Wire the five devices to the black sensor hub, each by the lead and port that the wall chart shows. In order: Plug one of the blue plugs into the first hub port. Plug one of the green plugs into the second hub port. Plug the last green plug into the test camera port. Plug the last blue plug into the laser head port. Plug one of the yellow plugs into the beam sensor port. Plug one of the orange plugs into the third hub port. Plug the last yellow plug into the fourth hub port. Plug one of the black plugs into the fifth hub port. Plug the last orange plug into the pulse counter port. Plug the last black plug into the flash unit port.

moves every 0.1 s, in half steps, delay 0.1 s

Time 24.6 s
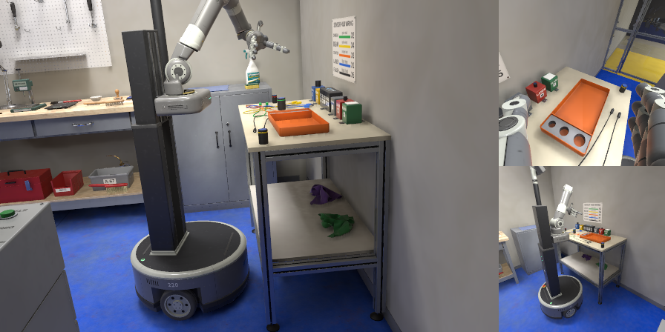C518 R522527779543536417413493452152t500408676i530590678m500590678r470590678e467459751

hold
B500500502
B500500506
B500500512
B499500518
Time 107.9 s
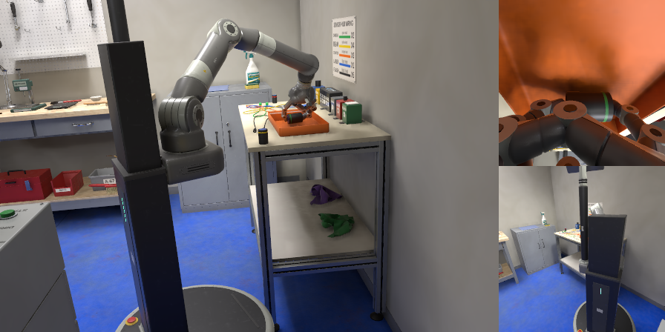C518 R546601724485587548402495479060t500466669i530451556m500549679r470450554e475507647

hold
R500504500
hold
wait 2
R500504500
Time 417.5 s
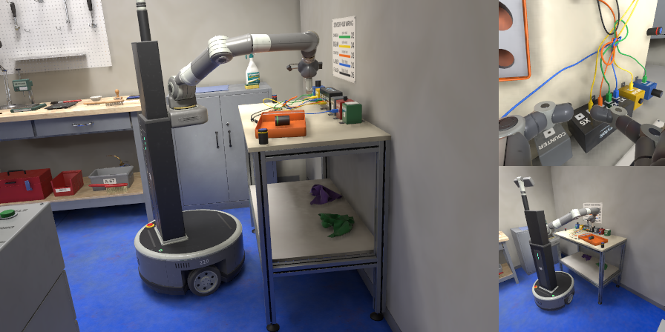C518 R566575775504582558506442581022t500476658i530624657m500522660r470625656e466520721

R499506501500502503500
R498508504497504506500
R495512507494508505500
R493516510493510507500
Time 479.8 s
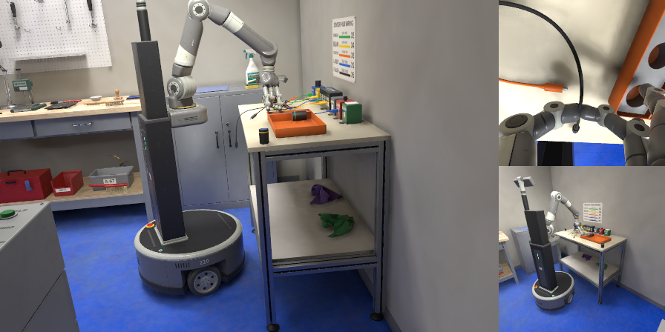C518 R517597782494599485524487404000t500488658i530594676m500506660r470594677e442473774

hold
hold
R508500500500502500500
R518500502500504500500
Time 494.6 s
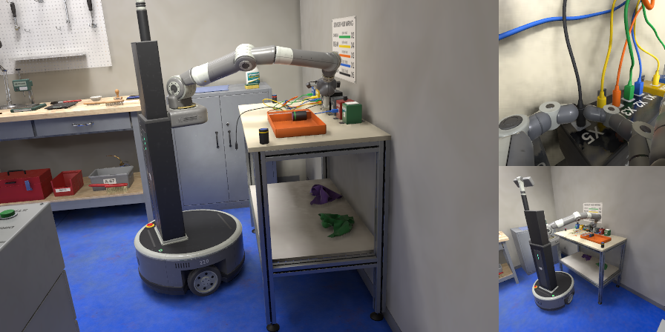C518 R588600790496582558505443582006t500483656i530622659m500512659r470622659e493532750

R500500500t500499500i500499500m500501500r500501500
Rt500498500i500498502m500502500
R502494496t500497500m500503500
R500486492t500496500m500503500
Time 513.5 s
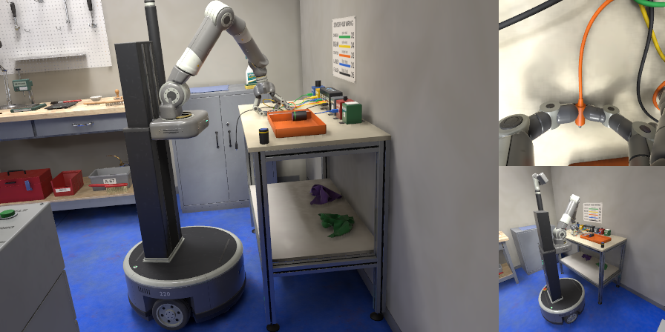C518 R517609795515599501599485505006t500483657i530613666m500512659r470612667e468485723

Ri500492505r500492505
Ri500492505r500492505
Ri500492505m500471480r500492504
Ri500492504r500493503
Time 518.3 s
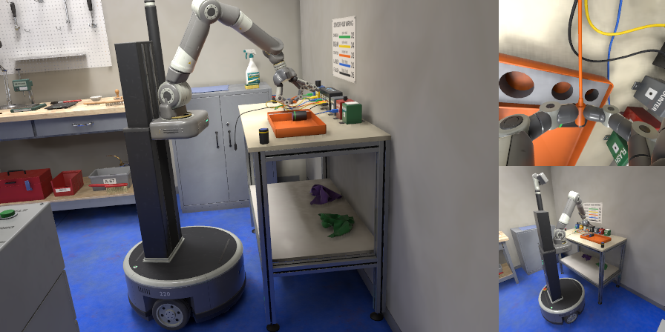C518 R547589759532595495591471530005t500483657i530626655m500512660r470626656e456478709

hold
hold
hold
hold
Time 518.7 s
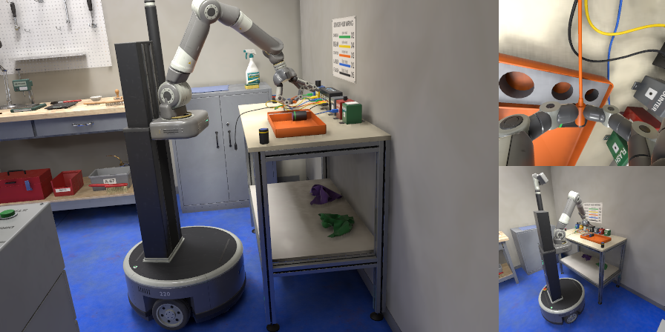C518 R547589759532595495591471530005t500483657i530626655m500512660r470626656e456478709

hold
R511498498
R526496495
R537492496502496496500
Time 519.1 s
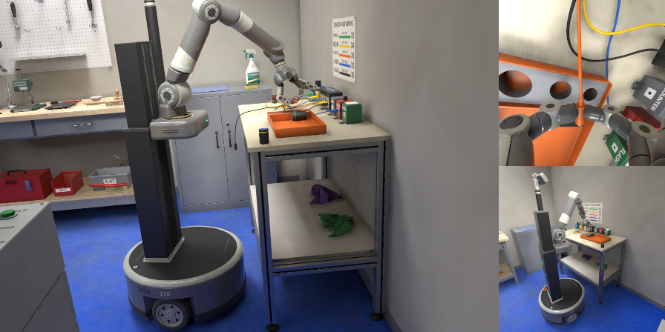C518 R549589759532595495591471530005t500483657i530626655m500512660r470626656e456478709

R545490496502492493500e519514485
R547490498505484490500
R545492499508476488500
R538492500509470486500
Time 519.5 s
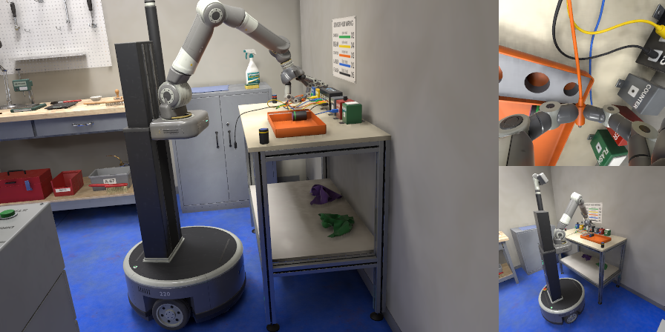C518 R559587758537593500586465537005t500483657i530626655m500512660r470626656e461481706

R532494503512466486500
R527498502512464489500
R524500502513464491500
R521500505514462492500
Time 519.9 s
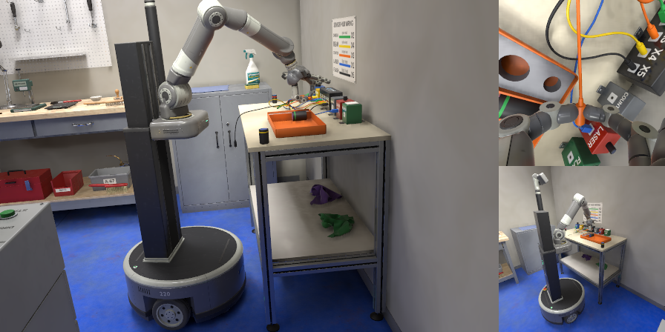C518 R566586759543589518571455555005t500483657i530626655m500512660r470626656e462484696

R518498505513462493500
R518500505513460496500
R517500506511460498500
R518504505511460498500e541584432
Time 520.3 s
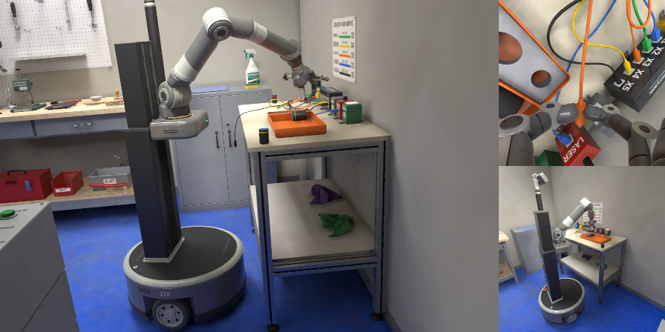C518 R570586761538585538550447569005t500483657i530626655m500512660r470626656e468495680

R517504506510460499500e545588445
R515506505507460502500
R515506508504460504500
R515508511503462503500
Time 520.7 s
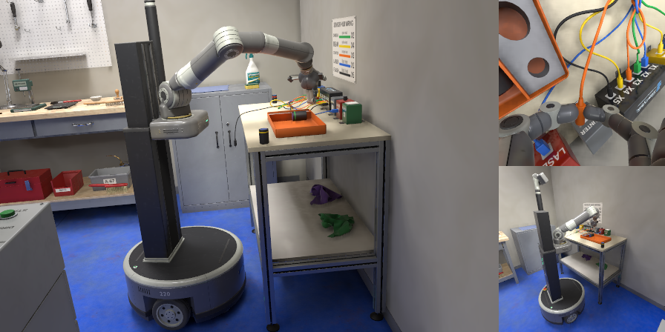C518 R573587763524582552527443578005t500483657i530626655m500512660r470626656e477513669

R517512509501462501500
R519518509501460501500
R522526512501462501500
R524532514499474501500
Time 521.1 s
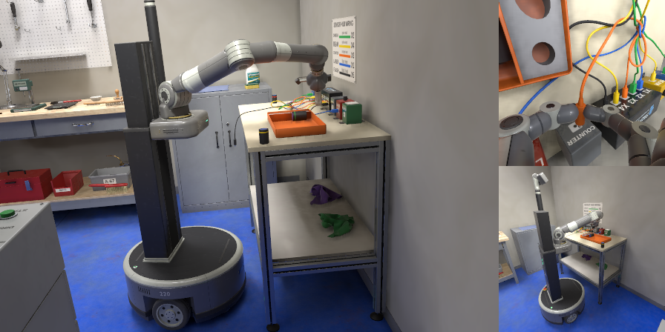C518 R577591765506582557504442582005t500483657i530626655m500512660r470626656e487525673

R524532514499488501500
R524528508
R521524502
R516518499
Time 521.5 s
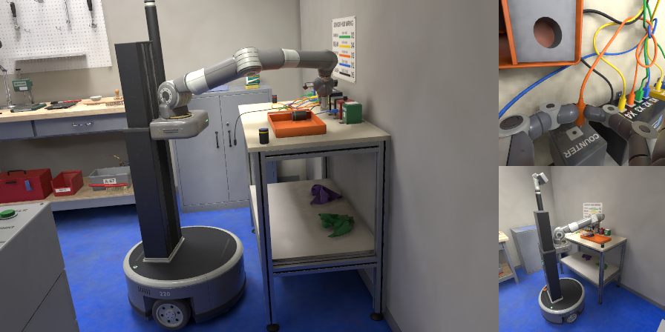C518 R582598767500582557497443582005t500483657i530626655m500512660r470626656e495533681

R513514499
R510510499500500497500
R506506497
hold
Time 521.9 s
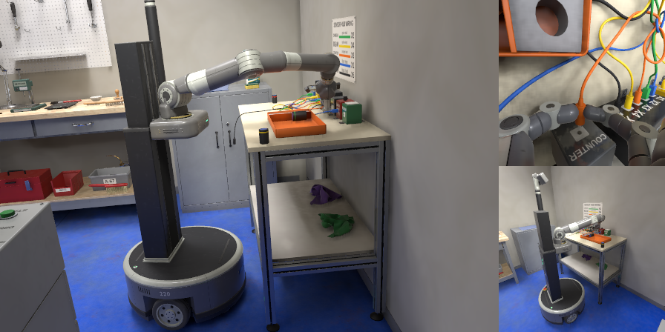C518 R584601767500582557496443582005t500483657i530626655m500512660r470626656e496535683

hold
hold
hold
R506498500
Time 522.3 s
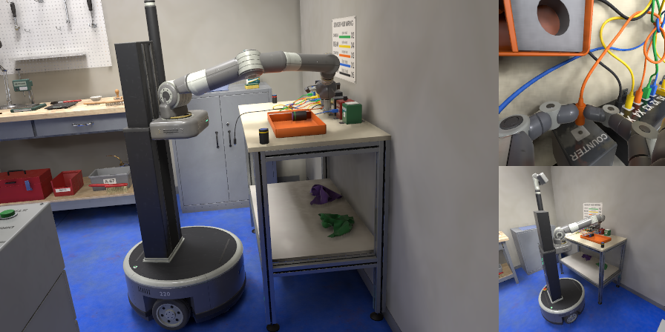C518 R584601767501582557496443582005t500483657i530626655m500512660r470626656e496536683

R510496502
R510498502
R508498500
R508500500
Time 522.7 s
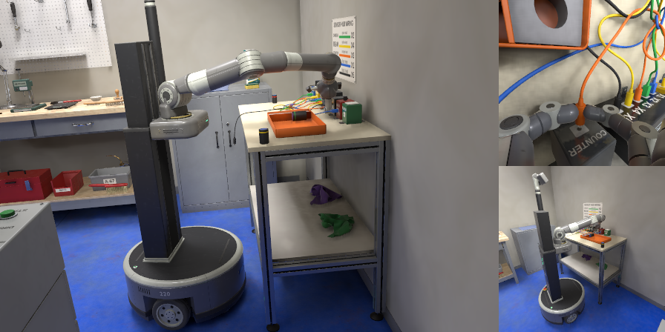C518 R586600768501582557496443582005t500483657i530626655m500512660r470626656e497536684

R508500500
R508500500
R508498500
R510498499
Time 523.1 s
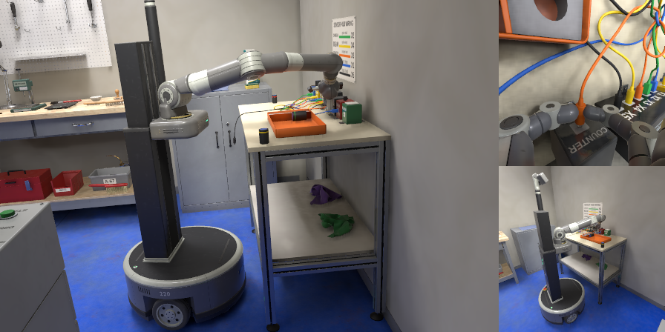C518 R588600768500582557497443582005t500483657i530626655m500512660r470626656e498537686

R511498498
R513498499
R513498499
R514498498
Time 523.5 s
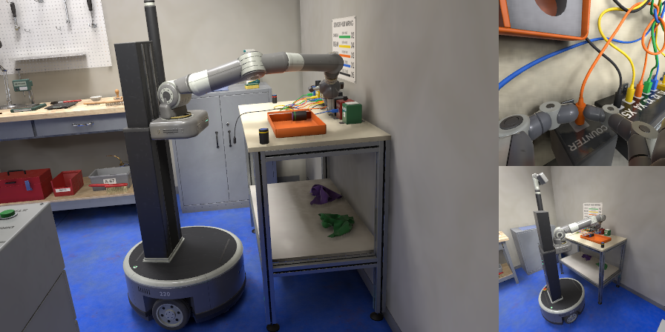C518 R589600768500582557497443582005t500483657i530626655m500512660r470626656e499537688

R516498499
R513500499
R510498499
hold
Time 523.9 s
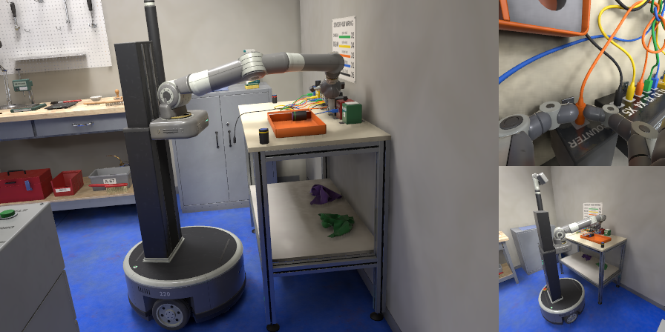C518 R590600768500582557497443582005t500483657i530626655m500512660r470626656e499538689

hold
R506500500t500510495m500484491
R503500500500500500500t500499500m500499500
Rt500498500m500501500
R501500501t500497500m500502500
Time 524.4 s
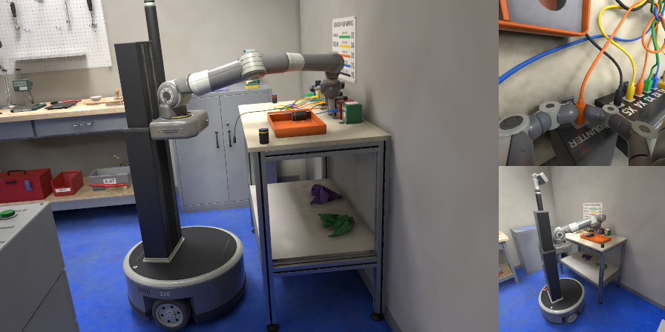C518 R590600768500582557497443582006t500482658i530626655m500512661r470626656e499538689

R500496500t500497499m500503499
R499488499t500493500m500509499
R494476497t500493501i500499501r500499501
R490466495t500493501e496488493
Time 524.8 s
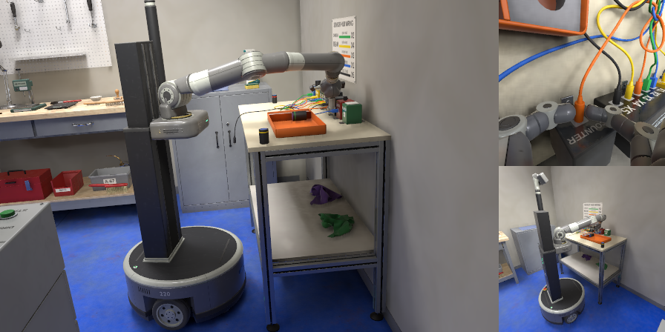C518 R590599768500582557497443582015t500478657i530626655m500516660r470626656e499537689

R482458498498504504500t500496500m500502500
R472452505497510508500t500501500i500499501
R450446514494526520500t500503500
R430448521489544532500
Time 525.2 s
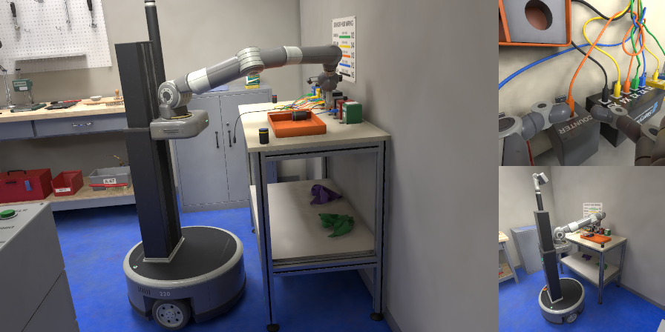C518 R586590768500583556502444583026t500473658i530625656m500522660r470625657e496531687

R421460529484554536500
R422472534483558538500
R424482532483562538500e467434520
R425486531483564538500
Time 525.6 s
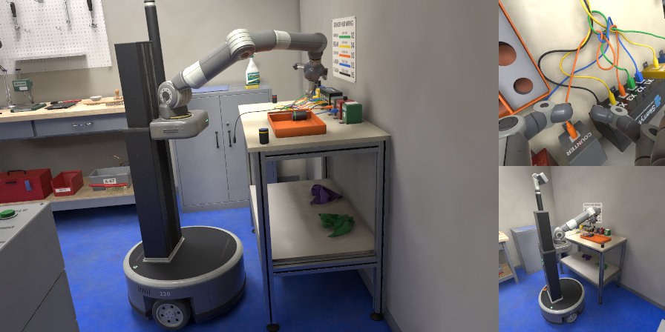C518 R569581773499588547547459578023t500475658i530625657m500522660r470625657e488514687

R424488532482566536500
R425490534482568533500
R425492534480570532500
R421494532478574529500e460444551
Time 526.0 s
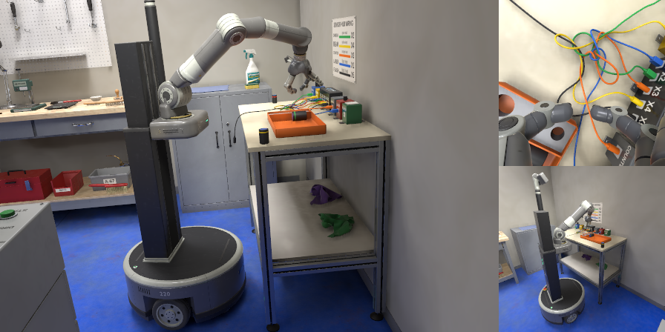C518 R553579780496593536588486545023t500476658i530625657m500522660r470625657e479499694

R419498534478574526500e457448553
R419500534478574523500e455452558
R421500535476576522500e457458559
R421502535477578519500e458462561
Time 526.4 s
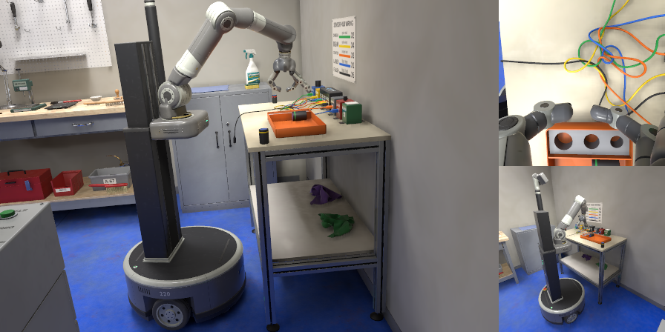C518 R535578787494597522599509489023t500476658i530625657m500522660r470625657e469487706

R419506534475578515500e460468556
R421508532475576512500
R424512532476574509500
R424516532476574506500
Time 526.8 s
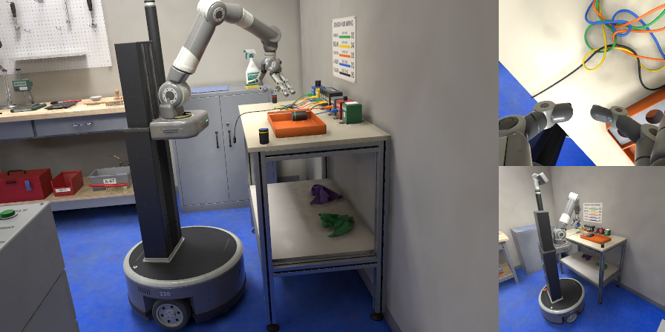C518 R517580795491599509572512432023t500476658i530625657m500522660r470625657e460480719

R422520534477574505500
R418526535477570502500
R418534535477568499500
R428542531480556499500e503508538
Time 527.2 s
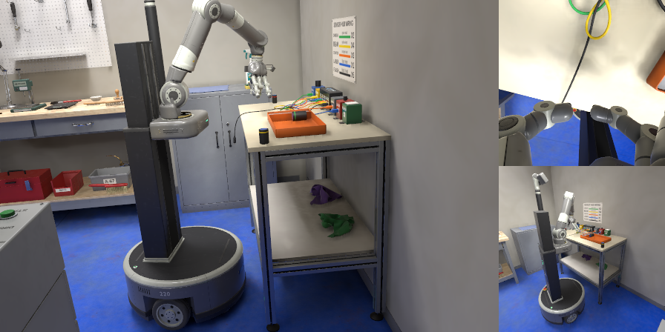C518 R499584802489599496523498403023t500476658i530625657m500522660r470625657e454477730

R442548523485538498500e512512530
R464546514493520498500
R483538508
R494522503
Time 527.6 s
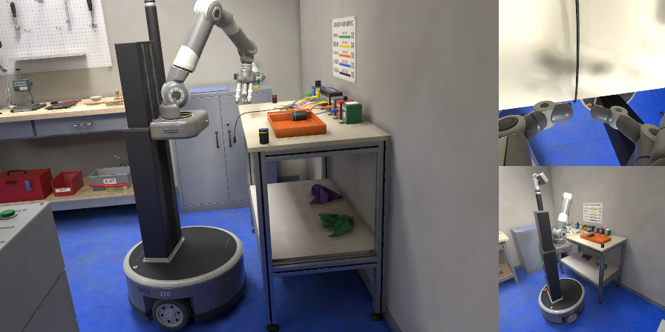C518 R486594807488599488492487401023t500476658i530625657m500522660r470625657e455479738

R500508500500500500500
hold
hold
R499508499
